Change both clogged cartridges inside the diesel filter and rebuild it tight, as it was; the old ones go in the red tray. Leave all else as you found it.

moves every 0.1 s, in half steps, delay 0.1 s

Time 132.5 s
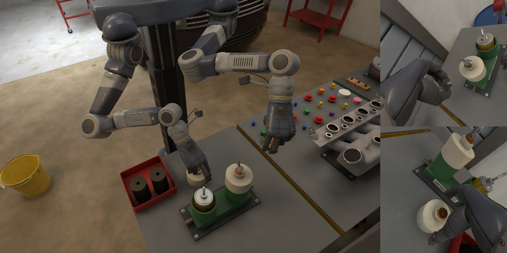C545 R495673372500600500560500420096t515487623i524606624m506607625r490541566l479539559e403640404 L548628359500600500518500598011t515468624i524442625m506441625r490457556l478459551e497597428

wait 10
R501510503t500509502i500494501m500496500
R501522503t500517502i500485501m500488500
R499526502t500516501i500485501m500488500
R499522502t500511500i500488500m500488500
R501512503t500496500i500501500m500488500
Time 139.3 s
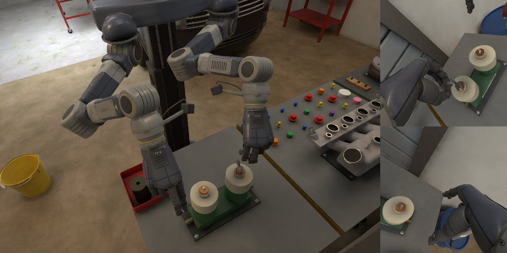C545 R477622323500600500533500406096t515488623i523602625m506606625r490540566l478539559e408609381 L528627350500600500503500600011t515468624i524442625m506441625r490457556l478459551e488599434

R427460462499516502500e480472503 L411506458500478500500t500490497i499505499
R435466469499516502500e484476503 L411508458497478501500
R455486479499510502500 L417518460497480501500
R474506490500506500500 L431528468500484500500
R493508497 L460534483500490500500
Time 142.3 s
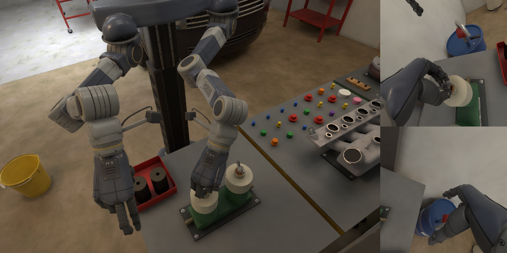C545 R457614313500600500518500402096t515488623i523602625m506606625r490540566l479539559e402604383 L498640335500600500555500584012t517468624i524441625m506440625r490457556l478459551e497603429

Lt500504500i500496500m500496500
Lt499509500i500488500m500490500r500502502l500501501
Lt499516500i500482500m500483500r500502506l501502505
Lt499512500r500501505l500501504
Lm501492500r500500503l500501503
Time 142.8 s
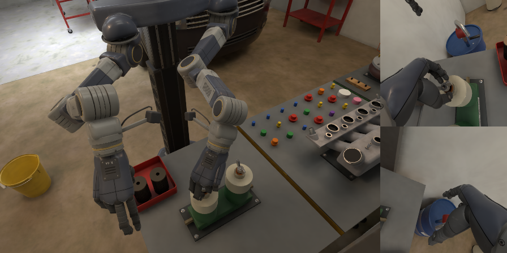C545 R457614313500600500518500402096t515488623i523602625m506606625r490540566l479539559e402604383 L498641335500600500555500584034t516478624i524429626m506429625r490459558l478460552e497603429

Lr500500502l500500502
hold
Lr500500502l501500502
Lr500500502
Lr500500502l501500502
L500498506497498501500r500500502
L498498510495494502500r500500502l500500502
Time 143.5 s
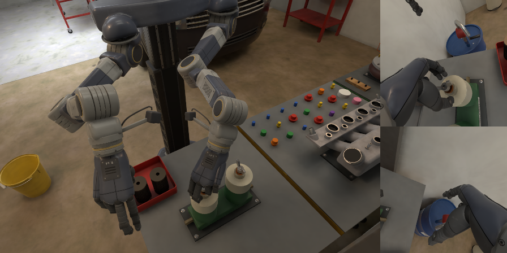C545 R457614313500600500518500402096t515488623i523602625m506606625r490540566l479539559e402604383 L498640335500600500555500584050t515485624i524421625m507421625r490459564l479461558e497603429

L495498513492488504500
L492496516489484507500
L488496521485480507500
L489496524483478506500
L490496522485478507500e459524542
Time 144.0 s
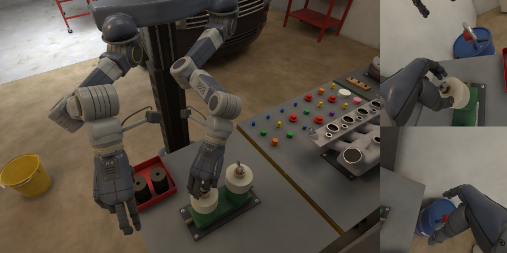C545 R457614313500600500518500402096t515488623i523602625m506606625r490540566l479539559e402604383 L496640338496599491544510589050t515485624i524421625m507421625r490459566l478461560e488609435

L490496520485480507500e464520540
L492498516487484506500
L495498513492488504500
L503498525
L511500545497498501500
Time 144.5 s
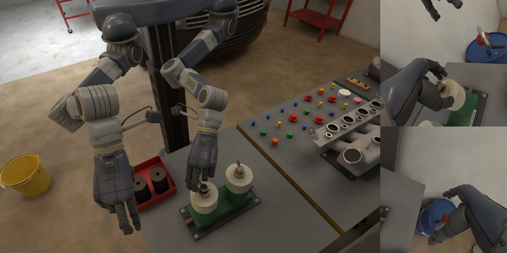C545 R457614313500600500518500402096t515488623i523602625m506606625r490540566l479539559e402604383 L493639341493597477528524593050t515485624i524421625m507421625r490459566l478461560e479615446

L522500544
L534500534
L546498515m499505499e509496486
L552498498m499505499
L549498482m499505499
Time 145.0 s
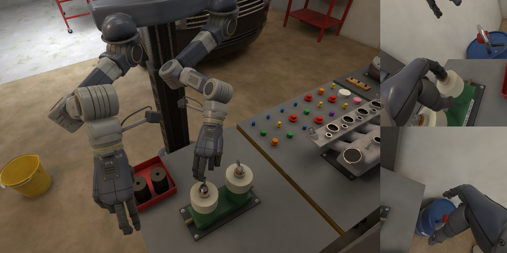C545 R457614313500600500518500402096t515488623i523602625m506606625r490540566l479539559e402604383 L500639349493597476527525593051t515485624i524421625m507418626r490459566l478461560e478618449

L545498470
L527500461m499501500
L504500456m499499500
L481500465m500498500
L464500478
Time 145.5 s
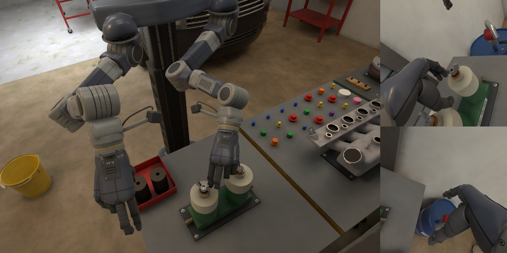C545 R457614313500600500518500402096t515488623i523602625m506606625r490540566l479539559e402604383 L508639341493597476527525593047t515485624i524423625m506423625r490459566l478461560e485615441

L453500495500500500500i500496500e486492508
L447500510
L450498526i501496500
L460498538
L478500547
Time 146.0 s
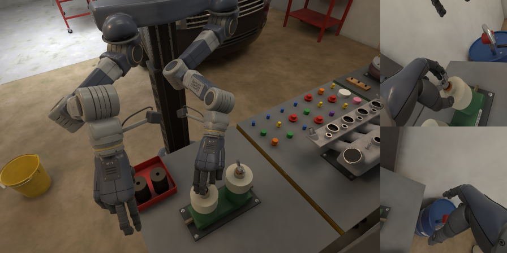C545 R457615313500600500518500402096t515488623i523602625m506606625r490540566l479539559e402604383 L497640339493597476526525593051t515485624i523418625m506421625r490459566l478461560e481615444

L498500551i500502500m500502500
L521500540
L540498526m500505500e504500495
L550498508i500501500e513492482
L553498494m500506499
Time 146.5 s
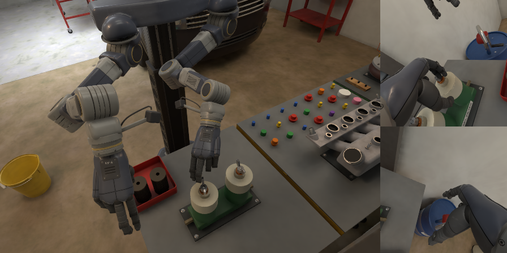C545 R457614313500600500518500402096t515488623i523602625m506606625r490540566l479539559e402604383 L498640349493597476527525593052t515485624i524420625m507418626r490459566l478461560e477618450

L550498480
L542498467
L520500458
L497500458m499498501
L477500470m500497500
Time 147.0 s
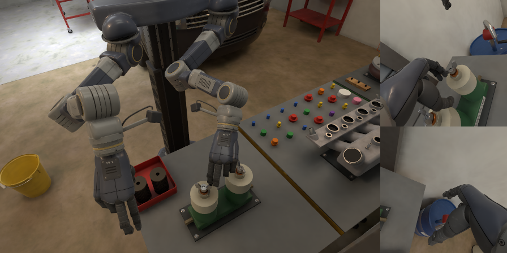C545 R457614313500600500518500402096t515488623i523602625m506606625r490540566l479539559e402604383 L508640343493597476527525593047t515485624i524423625m507424625r490459566l478461560e484616442

L460500483i500497500m500497500e494490500
L451500499i500496500
L446498512
L453498527i501496500
L463500542
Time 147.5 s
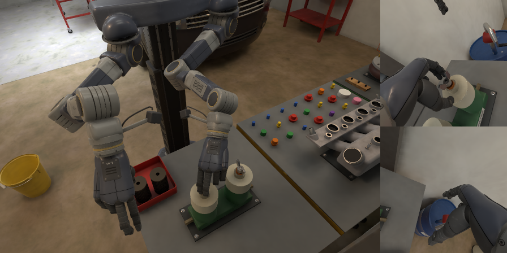C545 R457615313500600500518500402096t515488623i523602625m506606625r490540566l479539559e402604383 L499640338493597476526525593050t515485624i523420625m506421625r490459566l478461560e482615443

L484500549i501501500
L503498550i500502500m500503500e482510525
L526498538i500502500m500505500e494506511
L542498520i500502500e507502492
L552500503m500507499e519498477
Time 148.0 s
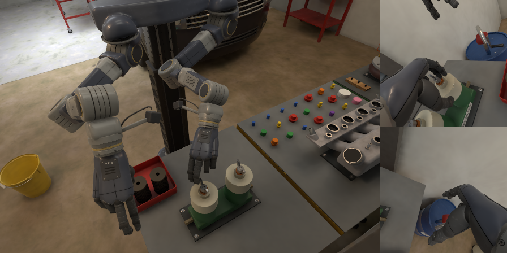C545 R457614313500600500518500402096t515488623i523602625m506606625r490540566l479539559e402604383 L496640349493597476527525593052t515485624i524420625m506417626r490459566l478461560e477618450

L555498491e524494471
L549498478m499505499e528488466
L539500465
L515500459m499500500
L492500459m500497500
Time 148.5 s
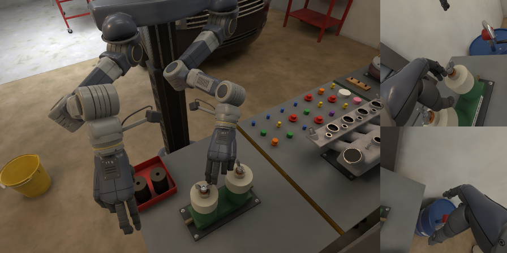C545 R457614313500600500518500402096t515488623i523602625m506606625r490540566l479539559e402604383 L508640344493597476527525593048t515485624i524422625m506424625r490459566l478461560e483616443

L472500472
L457500488i500496500
L449498504m500499501
L447498516i500496501
L455498530i501497500e472504528
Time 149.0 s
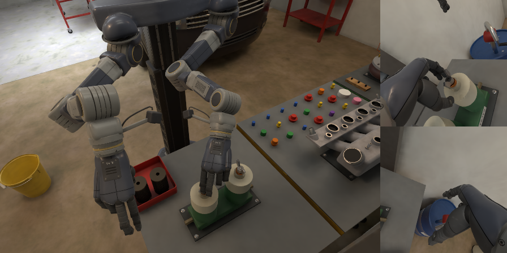C545 R457615313500600500518500402096t515488623i523602625m506606625r490540566l479539559e402604383 L501640338493597476526525593049t515485624i523421625m506421625r490459566l478461560e484615442

L467500543i501500500e470508534
L490500550
L510500548i500502500
L532498533m500504499
L546498515m500505498
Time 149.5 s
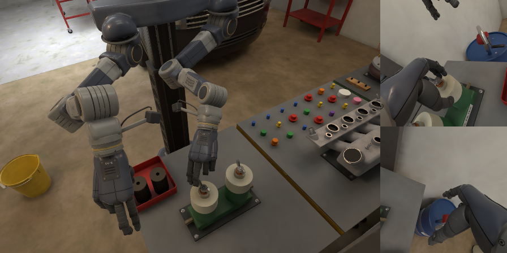C545 R457614313500600500518500402096t515488623i523602625m506606625r490540566l479539559e402604383 L495640347493597476527525593052t515485624i524419625m506417626r490459566l478461560e477618450

L554498499m500506498
L554498488m499505499
L548498475e526484465
L533500463e527480463
L508500456e525482469
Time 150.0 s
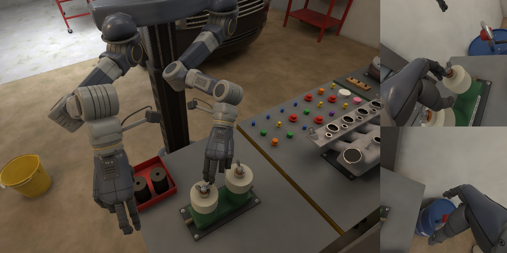C545 R457614313500600500518500402096t515488623i523602625m506606625r490540566l479539559e402604383 L507640346493597476527525593048t515485624i524420625m507424624r490459566l478461560e482618445

L484500458m500498500e517484478
L478498473m500498500
L486498491i500496500m500498500
L497498501m500499500
Li501496501m500499501
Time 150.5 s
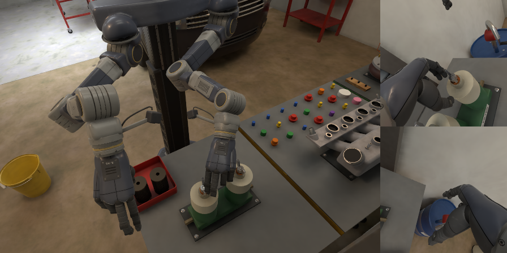C545 R457615313500600500518500402096t515488623i523602625m506606625r490540566l479539559e402604383 L505640337493597477527525593048t515485624i523423625m506421625r490459566l478461560e485614440

hold
L487498506i501497500
L471500508
L459500512
L453498517
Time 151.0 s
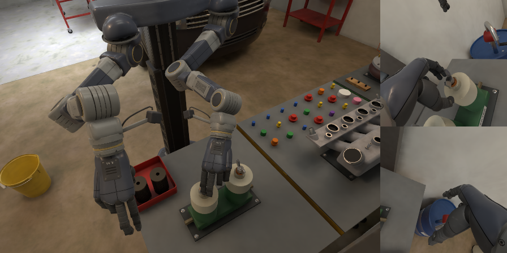C545 R457615313500600500518500402096t515488623i523602625m506606625r490540566l479539559e402604383 L502641338493597476526525593050t515485624i523420625m506420625r490459566l478461560e484615441

L456498526
L469500537i501501500
L489500541i500502500
L501500537i500502500m501504499
L512500530m501507499e492502510
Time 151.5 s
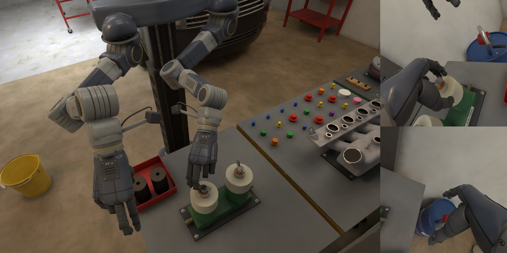C545 R457615313500600500518500402096t515488623i523602625m506606625r490540566l479539559e402604383 L494641345493597476527525593053t515485624i524419625m506415626r490459566l478461560e478618449

L519500524i500501500m501508498
L523498517m500511498
L527498512m499513498
L531498508m498516497
L535498504m498517497
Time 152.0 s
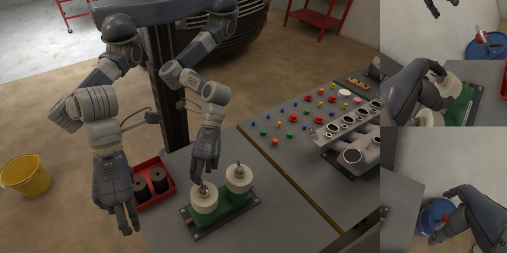C545 R457615313500600500518500402096t515488623i523602625m506606625r490540566l479539559e402604383 L497641348492597476528525593054t515485624i524420625m509412626r490459566l478461560e478619450

L533498504m497519496
Lm496520496
L526498504m495521495
Lm494522495
Lm494523494
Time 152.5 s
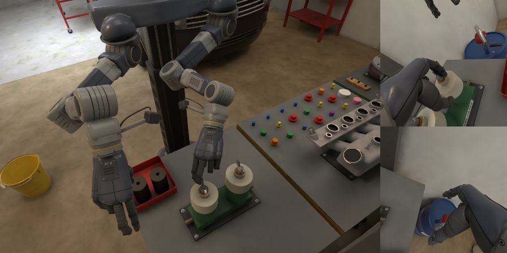C545 R457615313500600500518500402096t515488623i523602625m506606625r490540566l479539559e402604383 L498641348492597477530525592053t515485624i524420625m510414626r490459566l478461560e479619448

Lm494524494
Lm495524494
L528498506t500505500i500496500m495520494
L517498506t500514500i500487500m495511496
L504498508t500515500i500486500m494507497
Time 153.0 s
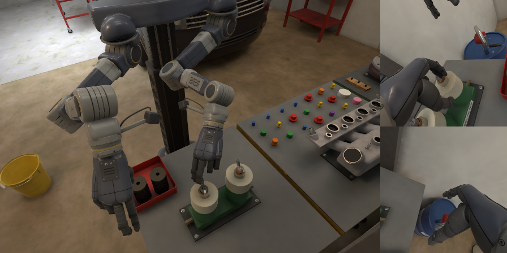C545 R457615313500600500518500402096t515488623i523602625m506606625r490540566l479539559e402604383 L498641348491597477530525592056t515488624i524418625m508416626r490459566l478461560e479619448

L496498505m495505498
L496494500m496504499
L498480499m497503499
L501464503m498501499e494476493
L505440508501496498500m500498500
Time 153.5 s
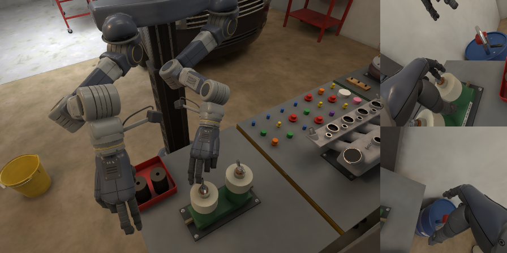C545 R458614313500600500518500402096t515488623i523602625m506606625r490540566l479539559e402604383 L496639348493597477528524593075t515501624i524406625m502416624r490459566l478461560e478618450

L510418519504496500500m501495500
L514416537509494499500m504491501
L519424556514490497500m504492501e483454500
L522432572518488496500m503494501
L524438579521488495500
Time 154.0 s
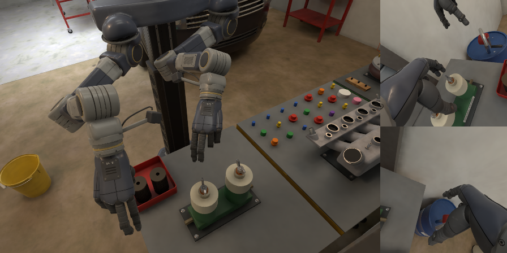C545 R457615313500600500518500402096t515488623i523602625m506606625r490540566l479539559e402604383 L499619358496599484522516596080t515501624i524406625m506407625r490459566l478461560e474608448

L524446573521490495500
L521456563518490496500
L515478544513492499500
L509500527507496498500
L505506515
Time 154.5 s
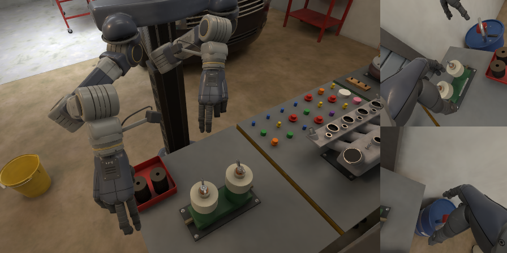C545 R457614313500600500518500402096t515488623i523602625m506606625r490540566l479539559e402604383 L504608374499600499513501599081t515501624i524406625m506406625r490459566l478461560e472600449

L502504507
hold
L501500503502500501500
L501498503
hold
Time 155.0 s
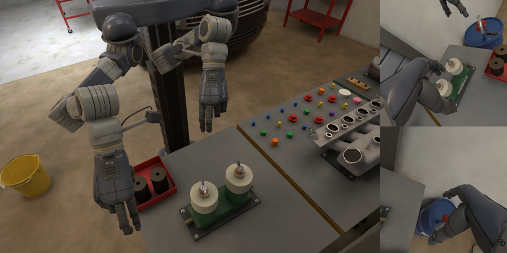C545 R457614313500600500518500402096t515488623i523602625m506606625r490540566l479539559e402604383 L504609375500600500513500599081t515501624i524406625m506406625r490459566l478461560e472601449

hold
hold
hold
L503500503
hold
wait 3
